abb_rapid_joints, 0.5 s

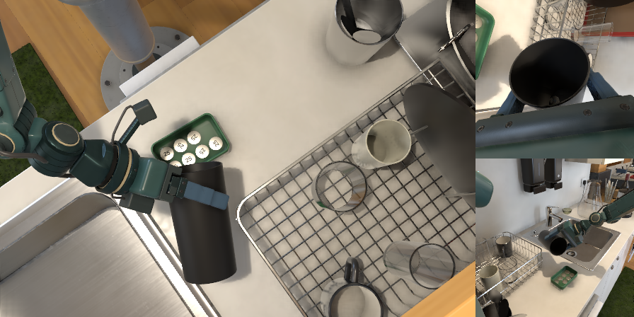R joints -12 24 115 -50 10 40, 396 300 1053, 12 80 -59, 2 59 81, 84. Camera 417 360 1826, -11 -2 -99, -16 99 0
MoveAbsJ [-11.7,24.1,115.3,-50.5,10.0,40.1], vmax, fine, tool0;
g_MoveTo 83.5;

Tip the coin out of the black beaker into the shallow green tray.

MoveAbsJ [-9.3,28.0,122.5,-50.1,2.3,14.8], vmax, fine, tool0;
g_MoveTo 73.7;
